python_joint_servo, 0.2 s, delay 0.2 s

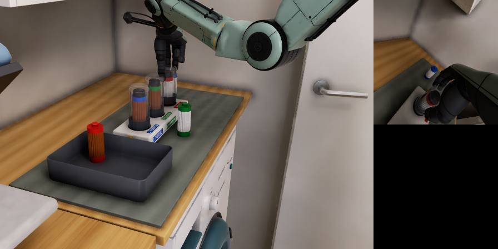R joints 2 33 73 -32 -87 57, 743 -125 149, -1 0 -100, 45 -89 0, 61, tips 20 16 149, 30 96 150, 8 97 150, -14 50 72. Torso joints 825. Camera -35 692 474, 59 -70 -41, -75 -66 4
arm.servo_j([0.040, 0.578, 1.274, -0.558, -1.517, 0.995])
arm.gripper.move(0.061)
arm.move_thumb(0.020, 0.016, 0.149)
arm.move_index(0.030, 0.096, 0.150)
arm.move_middle(0.008, 0.097, 0.150)
arm.move_ring(-0.014, 0.050, 0.072)
torso.move(0.825)

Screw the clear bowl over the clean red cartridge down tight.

arm.servo_j([0.149, 0.475, 1.451, -0.228, -1.323, 0.364])
arm.gripper.move(0.063)
arm.move_index(0.030, 0.097, 0.150)
arm.move_ring(-0.014, 0.049, 0.079)
